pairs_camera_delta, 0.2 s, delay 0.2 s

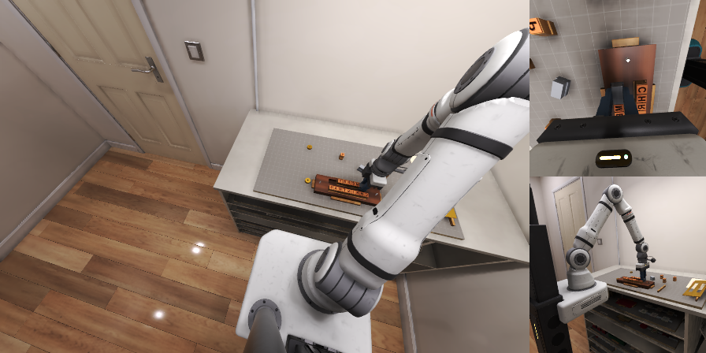R 431 41 765, -1 53 85, -25 82 -52, 18. Base. Camera 1574, 0 -54 -84

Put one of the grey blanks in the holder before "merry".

position x=+0 y=+3 z=+5 grip=-17
